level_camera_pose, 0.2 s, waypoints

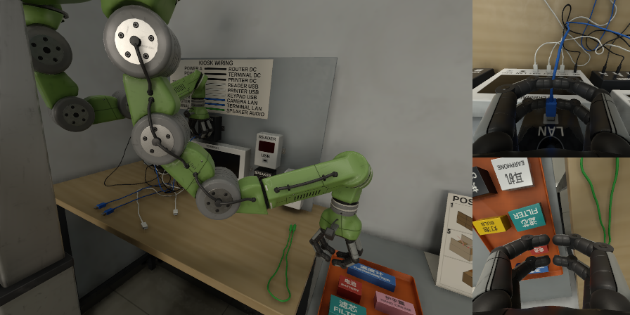R 281 414 514, 3 100 4, -78 0 63, 3, tips 19 -9 131, 18 10 130, -18 9 131, -18 -9 130. L -157 227 1048, 3 100 5, -87 0 49, 0, tips 19 6 128, 18 -3 128, -18 -13 130, -18 14 129. Base. Camera 1336, 2 28 96, 100 -6 0
R570604379503600504422500563003t500500500i500500500m500500500r500500500 L461557512503600505413500549000t500500500i500500500m500500500r500500500 B500500500

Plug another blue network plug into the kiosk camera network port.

R570603379503600504422500563003 L462557514503600505413500549000t499483487i500526477m500530477r500470477
